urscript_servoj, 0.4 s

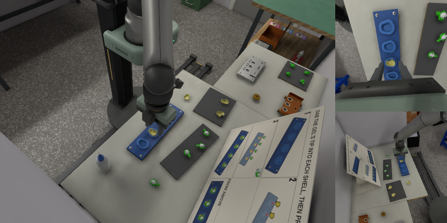R joints 44 32 -2 103 2 46 -135, 404 -364 49, 0 0 -100, 100 -2 0, 41. Torso joints 463. Base. Camera 601 -662 636, -28 52 -81, 80 59 10
servoj([0.7601, 0.5499, -0.0341, 1.7952, 0.0273, 0.7974, -2.3616])
rq_move(159)
set_torso([0.463])
set_base([0.000, 0.000, 0.0000])

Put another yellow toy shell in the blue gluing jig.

servoj([0.5891, 0.4817, -0.0604, 1.8684, 0.0418, 0.7902, -2.0428])
rq_move(173)
set_base([0.000, 0.000, 0.0001])
